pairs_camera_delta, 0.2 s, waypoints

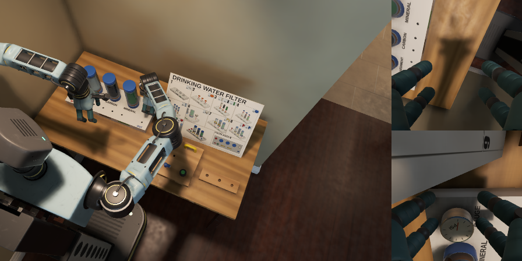R -207 -111 1425, -8 41 91, -35 84 -41, 47, tips 19 -32 131, 19 32 131, -19 32 131, -19 -32 131. L -393 -72 1115, -7 42 91, -4 91 -42, 56, tips 19 36 130, 19 -36 131, -19 -36 131, -19 36 131. Base. Camera 1322, 8 -41 -91

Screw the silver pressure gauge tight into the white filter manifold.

R: position x=+0 y=+0 z=+0 rotation rx=+0.1 ry=-0.1 rz=-0.7 grip=+1 thumb thumb_x=+0 thumb_y=+0 thumb_z=+0 index index_x=+0 index_y=+0 index_z=+0 middle middle_x=+0 middle_y=+0 middle_z=+0 ring ring_x=+0 ring_y=+0 ring_z=+0 | L: position x=+0 y=+0 z=+0 rotation rx=+0.0 ry=+0.0 rz=+0.0 grip=+1 thumb thumb_x=+0 thumb_y=+1 thumb_z=+0 index index_x=+0 index_y=-1 index_z=+0 middle middle_x=+0 middle_y=+0 middle_z=+0 ring ring_x=+0 ring_y=+0 ring_z=+0 | base forward=+0 left=+0 turn_left=+0.0
